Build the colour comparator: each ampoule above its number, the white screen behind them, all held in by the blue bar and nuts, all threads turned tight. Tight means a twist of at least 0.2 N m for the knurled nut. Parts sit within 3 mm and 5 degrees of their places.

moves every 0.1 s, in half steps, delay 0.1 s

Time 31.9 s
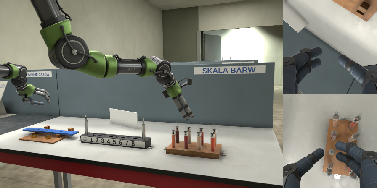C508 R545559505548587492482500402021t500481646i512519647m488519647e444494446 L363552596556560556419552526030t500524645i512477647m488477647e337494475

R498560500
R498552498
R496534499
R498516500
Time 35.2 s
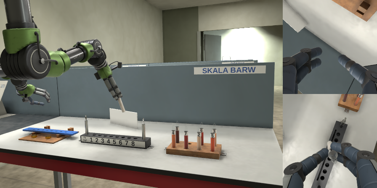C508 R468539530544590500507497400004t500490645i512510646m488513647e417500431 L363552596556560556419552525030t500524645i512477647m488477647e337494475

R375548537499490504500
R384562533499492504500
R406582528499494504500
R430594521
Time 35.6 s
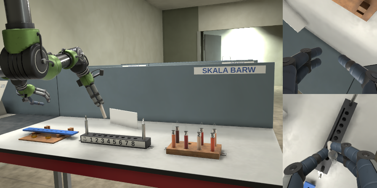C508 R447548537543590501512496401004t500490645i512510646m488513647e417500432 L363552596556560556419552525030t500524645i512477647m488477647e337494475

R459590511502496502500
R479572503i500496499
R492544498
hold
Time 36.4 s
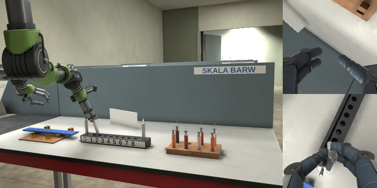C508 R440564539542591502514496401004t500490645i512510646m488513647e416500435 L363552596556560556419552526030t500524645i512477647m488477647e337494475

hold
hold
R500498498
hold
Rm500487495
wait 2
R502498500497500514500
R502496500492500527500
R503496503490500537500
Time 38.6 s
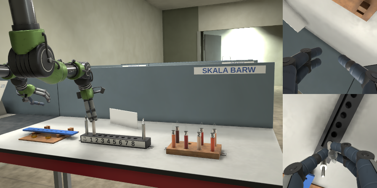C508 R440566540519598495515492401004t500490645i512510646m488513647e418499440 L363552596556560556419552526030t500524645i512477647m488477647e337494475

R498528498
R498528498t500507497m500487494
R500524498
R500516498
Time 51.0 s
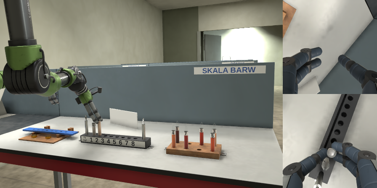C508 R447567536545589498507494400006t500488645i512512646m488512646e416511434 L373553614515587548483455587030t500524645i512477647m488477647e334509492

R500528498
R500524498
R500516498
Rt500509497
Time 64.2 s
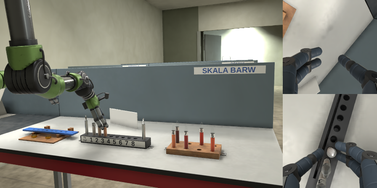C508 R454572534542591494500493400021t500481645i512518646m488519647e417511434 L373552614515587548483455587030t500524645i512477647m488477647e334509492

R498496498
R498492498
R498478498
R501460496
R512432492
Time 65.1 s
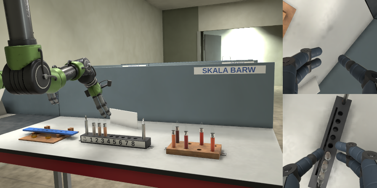C508 R459557531542591494500494400021t500481645i512518646m488519647e417511433 L373553614515587548483455588030t500524645i512477647m488477647e334509492

R609464443503508497500
R612478439503510497500
R614486440503510495500
R614490440503510495500
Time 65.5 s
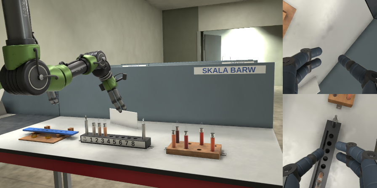C508 R479551521542590494495496400021t500481645i512518646m488519647e417511430 L373552614515587548483455587030t500524645i512477647m488477647e334509492

R614496440503510495500
R614500440503510495500
R614506438503510495500
R614512440501508494500
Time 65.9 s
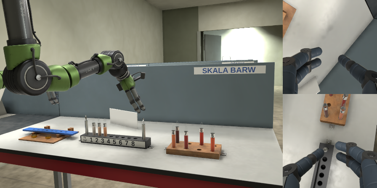C508 R499550510544589493489498401021t500481645i512518646m488519647e418511430 L373552614515587548483455587030t500524645i512477647m488477647e334509492

R612520439501508494500
R609534443501508496500
R600550447503506497500
R575570459
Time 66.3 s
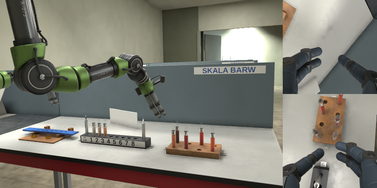C508 R519555500546589492484499401021t500481645i512518646m488519647e422511433 L373552614515587548483455587030t500524645i512477647m488477647e334509492

R547584472500502498500
R522580484
R508564494
R498538498
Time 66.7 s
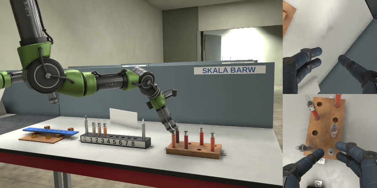C508 R527569496546588492483500402021t500481645i512518646m488519647e427510435 L373552614515587548483455587030t500524645i512477647m488477647e334509492

hold
R498504500
hold
hold
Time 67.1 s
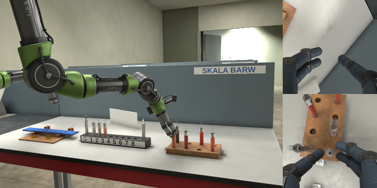C508 R527572496547588492483500402021t500481645i512518646m488519647e427510435 L373552614515587548483455587030t500524645i512477647m488477647e334509492

R498500500t500504500i500496500m500495500
R498502502t500505500
Rt500505500i500496500m500494500
Rt500505500i500495500m500494500
R500496500t500505500m500494500
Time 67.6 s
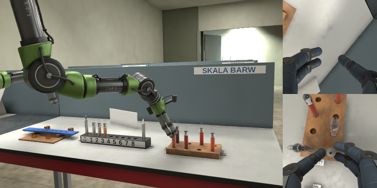C508 R527573496547588492483500402013t500485646i512515646m488514647e428510435 L373552614515587548483455587030t500524645i512477647m488477647e334509492

R500488500t500501500i500495500m500499500
R498462500t500503498i500499499m500497498
R496432499t500507497i500496498m500494497
R487402505t500511495i500494497m500491496
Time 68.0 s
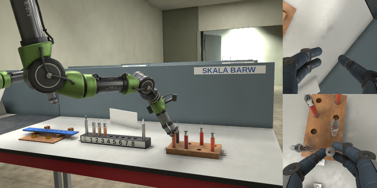C508 R527571496547588492483500401010t500486646i512513647m488512647e427510435 L373552614515587548483455587030t500524645i512477647m488477647e334509492

R473384512t500511496i500492497
R447384525500500502500t500510496m500491497
R425398534500498502500
R406420546497496503500
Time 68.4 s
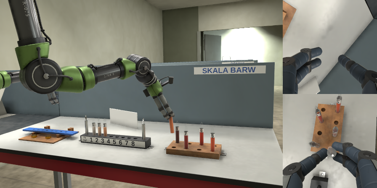C508 R523552498547588492483500401006t500489645i512512646m488512647e425510434 L373552614515587548483455587030t500524645i512477647m488477647e334509492

R392442554497496505500
R384462560497494505500
R380476561499494506500
R377490563498494508500
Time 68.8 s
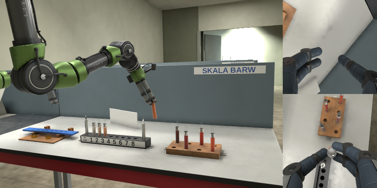C508 R505541507545589492486498401006t500489645i512512646m488511647e421511433 L373552614515587548483455587030t500524645i512477647m488477647e334509492

R378500561498494508500
R378512561496494507500
R380522561497494505500
R384540558499494506500
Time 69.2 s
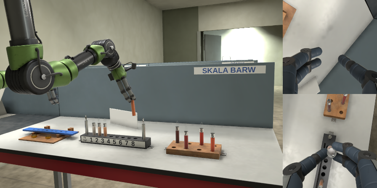C508 R484540519542591492489496401006t500489645i512512646m488511647e419511432 L373552614515587548483455587030t500524645i512477647m488477647e334509492

R394558554499494506500
R415582542
R438596531
R464592514
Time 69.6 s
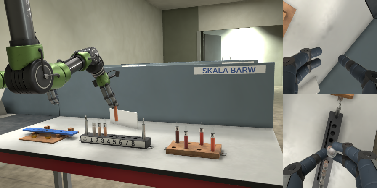C508 R464552529539591491493494400006t500489645i512512646m488511647e418511434 L373553614515587548483455587030t500524645i512477647m488477647e334509492

R483572504
R494544499
hold
hold
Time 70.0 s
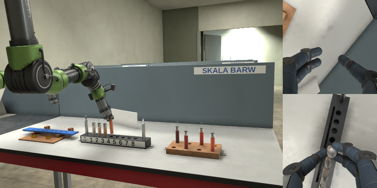C508 R461563531539592492493494400006t500489645i512512646m488511647e418511434 L373553614515587548483455587030t500524645i512477647m488477647e334509492

hold
R500498498499500506500
R500500498498500508500
R500502498498500508500
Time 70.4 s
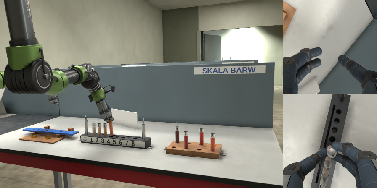C508 R461564531538592492493494400006t500489645i512512646m488511647e418511434 L373552614515587548483455587030t500524645i512477647m488477647e334509492

R498506498
R498512498
R498518500
R500526500
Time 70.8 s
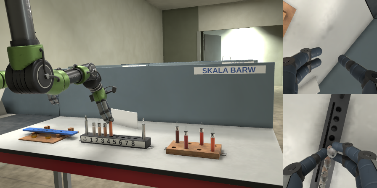C508 R461565531535593491493493400006t500489645i512512646m488511647e418511435 L373553614515587548483455588030t500524645i512477647m488477647e334509492

R500528498
R500528498
R498524498
R498516498
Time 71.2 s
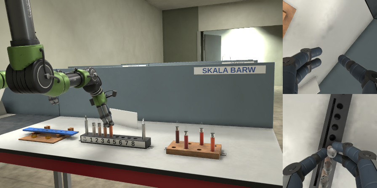C508 R461570531535593491493493400006t500489645i512512646m488511647e418511435 L373553614515587548483455587030t500524645i512477647m488477647e334509492

hold
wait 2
Rt500506498i500494498m500493498
Rt500502499i500498499m500498499
R500498498t500499500i500501500m500501500
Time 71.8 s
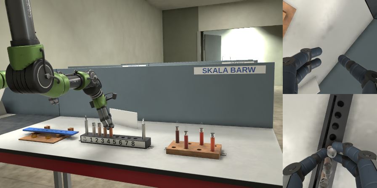C508 R461572531535593491493493400006t500488645i512512646m488511647e418511435 L373552614515587548483455587030t500524645i512477647m488477647e334509492

Rt500498500i500502500m500502500
Rt500497500i500503500m500503500
Rt500496500i500504500m500504500
Rt500495500i500505500m500507500
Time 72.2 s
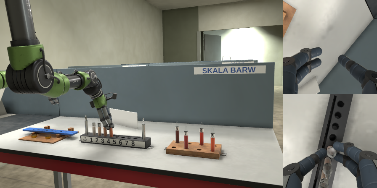C508 R461572531535593491493493400013t500485645i512516646m488514647e418511435 L373553614515587548483455587030t500524645i512477647m488477647e334509492

Ri500503500m500505500
hold
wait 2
R498496498t500499500
R498492498
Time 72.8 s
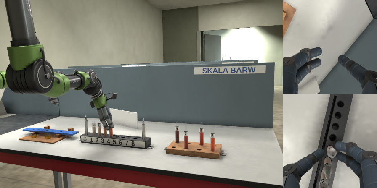C508 R461572531535593491493493400020t500481645i512518646m488519647e418511435 L373552614515587548483455587030t500524645i512477647m488477647e334509492

R498474498
R500454498
R510428494
R525412487
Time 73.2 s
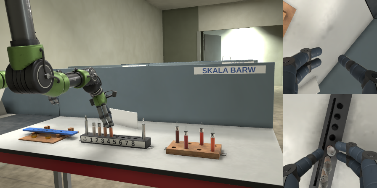C508 R461569531535593491493493400021t500480645i512518646m488519647e418511435 L373553614515587548483455587030t500524645i512477647m488477647e334509492

R556414471500500498500
R586428456501502496500
R609450444501502494500
R618468438501504494500
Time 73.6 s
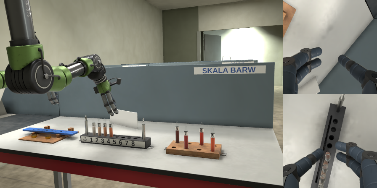C508 R469555527536593491493494400021t500480645i512518646m488519647e418511433 L373553614515587548483455588030t500524645i512477647m488477647e334509492

R623482437502504492500
R623488437502504492500
R625492438502504490500
R625496438500504490500
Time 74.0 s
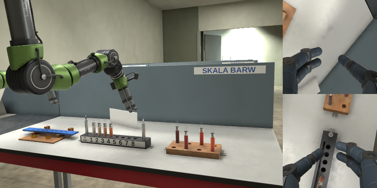C508 R490550517539592492491495401021t500480645i512518646m488519647e419511432 L373552614515587548483455587030t500524645i512477647m488477647e334509492

R623498437500504490500
R623500437502504490500
R623500437502506490500
R623500437502506490500
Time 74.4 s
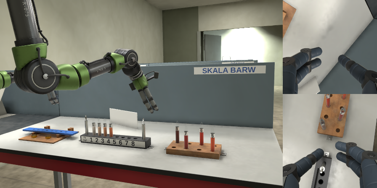C508 R512550506543590492488496401021t500480645i512518646m488519647e423510434 L373552614515587548483455587030t500524645i512477647m488477647e334509492

R623500437502506490500
R623504437502504492500
R623510437502504492500
R622518439502504492500
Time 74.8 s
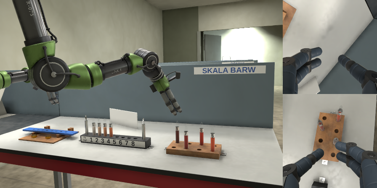C508 R534550495548588491485498401021t500480645i512518646m488519647e432509437 L373552614515587548483455587030t500524645i512477647m488477647e334509492

R618530440
R608546446501502494500
R579568458
R549584474
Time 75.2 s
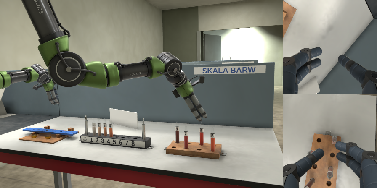C508 R558557484551586491483500401021t500480645i512518646m488519647e447505439 L373552614515587548483455587030t500524645i512477647m488477647e334509492

R520584486
R505568495
R498542500
hold
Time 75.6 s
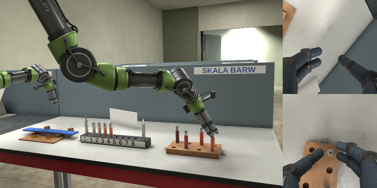C508 R562570481551586491483500401021t500480645i512518646m488519647e451503440 L373552614515587548483455587030t500524645i512477647m488477647e334509492

R496504499
hold
hold
hold
hold
